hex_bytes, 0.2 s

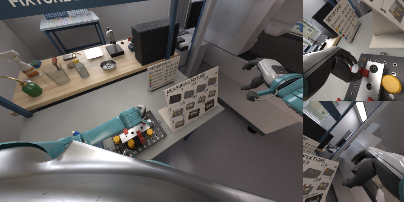R 378 275 321, 14 83 54, 20 -56 80, 65, tips 15 6 125, 24 87 125, 7 87 126. L -57 564 293, 0 100 0, -10 0 -99, 33, tips 15 -23 125, 24 -71 125, 6 -71 126. Base. Head 14 53. Camera 660, 0 80 60, 100 0 0

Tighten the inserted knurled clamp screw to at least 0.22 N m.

8008008008008008005008008008008008008008008008008097FD7F9800800800A5E800800800800800800800800800800800800800800
